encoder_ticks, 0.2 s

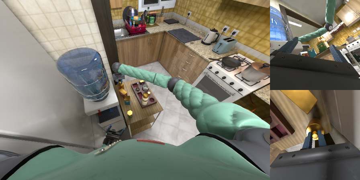R joints 54 13 -75 82 54 -91 57, 761 106 97, 0 -1 -100, -12 99 -1, 20. L joints -31 0 0 91 147 -91 -6, 328 130 16, 41 -54 73, -18 -84 -51, 110. Torso joints 845. Base. Head -4 54. Camera 132 -4 831, 58 -4 -81, -7 -100 0
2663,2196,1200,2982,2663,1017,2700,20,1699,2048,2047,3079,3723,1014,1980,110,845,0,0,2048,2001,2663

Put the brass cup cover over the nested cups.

2664,2197,1201,2985,2664,1015,2701,0,1699,2048,2046,3078,3723,1014,1980,110,845,0,0,2048,2002,2662
